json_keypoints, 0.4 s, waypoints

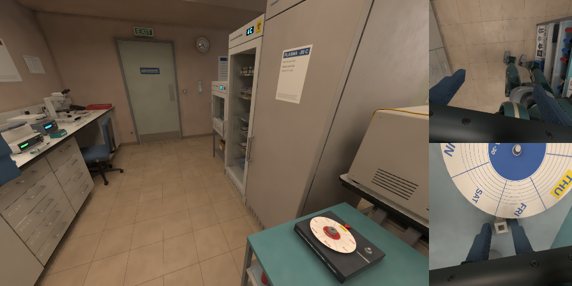R 87 -725 26, 0 -1 -100, 67 -74 0, 31. L 260 290 553, 0 0 -100, 0 -100 0, 110. Base. Camera 122 -1 648, 91 -1 -41, -1 -100 0
{"right": {"points": [86.8, -724.0, 146.3, 69.4, -705.7, 26.3, 103.6, -743.7, 26.4]}, "left": {"points": [259.4, 290.1, 673.1, 259.5, 225.0, 553.2, 259.5, 355.0, 553.1]}, "base": [0.0, 0.0, 0.000]}

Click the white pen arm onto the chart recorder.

{"right": {"points": [87.0, -723.7, 146.4, 76.9, -713.6, 26.4, 96.4, -735.2, 26.5]}, "left": {"points": [259.5, 290.1, 673.1, 259.6, 225.0, 553.2, 259.6, 355.0, 553.1]}, "base": [-0.1, 0.0, 0.000]}
